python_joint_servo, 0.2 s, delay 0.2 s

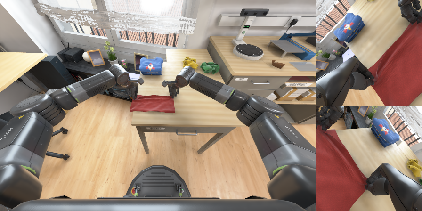R joints 72 26 -75 78 55 -66 33, 586 -92 795, -16 -6 -99, 93 33 -17, 0, tips 13 42 125, 20 50 125, 4 50 126, -13 47 122, -28 48 109. L joints 74 33 -78 80 61 -68 33, 577 155 800, -23 7 -97, -94 25 24, 0, tips 14 -38 126, 20 -51 126, 3 -46 126, -13 -47 121, -27 -49 110. Torso joints 251. Base. Head 0 49. Camera 109 0 1331, 60 0 -80, 0 -100 0
right.servo_j([1.249, 0.450, -1.315, 1.361, 0.956, -1.157, 0.575])
right.gripper.move(0.000)
right.move_thumb(0.013, 0.042, 0.125)
right.move_index(0.020, 0.050, 0.125)
right.move_middle(0.004, 0.050, 0.126)
right.move_ring(-0.013, 0.047, 0.122)
right.move_little(-0.028, 0.048, 0.109)
left.servo_j([1.299, 0.577, -1.367, 1.394, 1.066, -1.186, 0.575])
left.gripper.move(0.000)
left.move_thumb(0.014, -0.038, 0.126)
left.move_index(0.020, -0.051, 0.126)
left.move_middle(0.003, -0.046, 0.126)
left.move_ring(-0.013, -0.047, 0.121)
left.move_little(-0.027, -0.049, 0.110)
torso.move(0.251)
base.move(0.000, 0.000, 0.000)
head.move(0.001, 0.850)

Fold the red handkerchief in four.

right.servo_j([1.248, 0.450, -1.317, 1.358, 0.957, -1.157, 0.572])
right.move_thumb(0.017, 0.060, 0.118)
right.move_index(0.020, 0.039, 0.121)
right.move_middle(0.005, 0.044, 0.123)
left.servo_j([1.299, 0.577, -1.367, 1.394, 1.067, -1.186, 0.573])
left.move_thumb(0.017, -0.064, 0.116)
left.move_index(0.020, -0.038, 0.121)
left.move_middle(0.005, -0.042, 0.122)
